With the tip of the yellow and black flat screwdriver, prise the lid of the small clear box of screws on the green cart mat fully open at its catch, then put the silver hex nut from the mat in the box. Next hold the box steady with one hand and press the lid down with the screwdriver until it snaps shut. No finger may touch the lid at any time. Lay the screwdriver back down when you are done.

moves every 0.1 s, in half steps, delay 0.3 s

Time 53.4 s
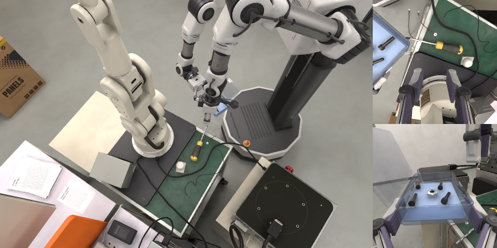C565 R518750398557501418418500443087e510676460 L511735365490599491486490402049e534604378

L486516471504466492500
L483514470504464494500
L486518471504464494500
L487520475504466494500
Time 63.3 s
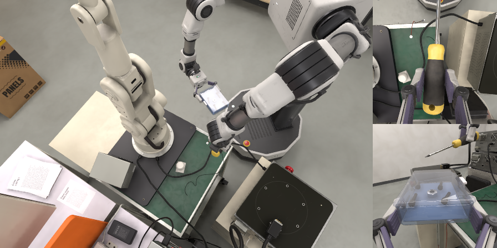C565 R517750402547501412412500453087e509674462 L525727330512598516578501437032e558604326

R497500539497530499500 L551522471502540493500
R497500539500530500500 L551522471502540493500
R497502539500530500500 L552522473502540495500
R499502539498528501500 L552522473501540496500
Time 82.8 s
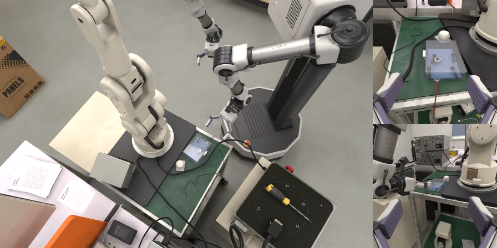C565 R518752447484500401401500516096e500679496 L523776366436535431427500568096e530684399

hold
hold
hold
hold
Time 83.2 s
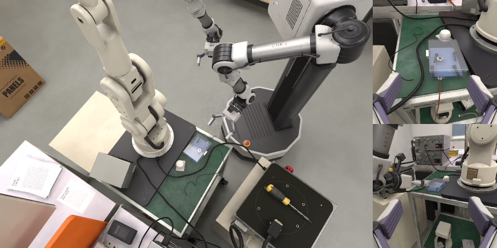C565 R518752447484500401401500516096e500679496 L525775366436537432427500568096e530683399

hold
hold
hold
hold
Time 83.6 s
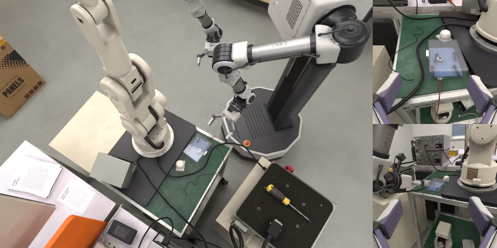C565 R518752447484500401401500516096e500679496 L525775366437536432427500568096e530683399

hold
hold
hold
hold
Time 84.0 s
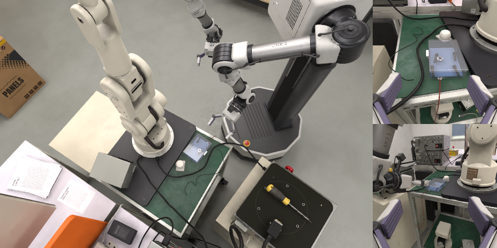C565 R518752447484500401401500516096e500679496 L525775366437536432427500568096e530683399

done
